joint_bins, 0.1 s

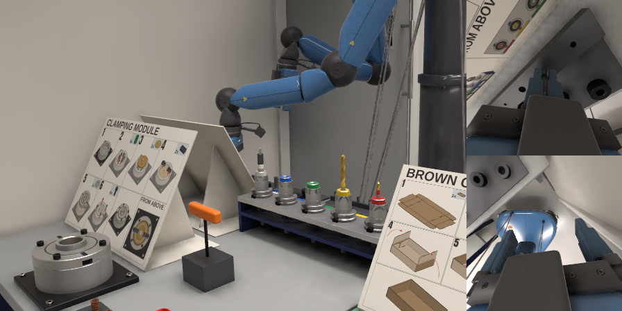R joints -8 -16 136 0 -109 -3, 347 -175 234, 18 3 -98, 20 -98 1, 94. L joints -19 21 62 0 -82 0, 529 62 61, 0 0 -100, -32 -95 0, 11. Torso joints 784. Base. Camera 557 1497 427, -2 -98 -21, -100 3 -5

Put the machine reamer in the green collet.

128 128 128 128 128 128 255 128 128 128 128 128 128 1 128 128 128 128
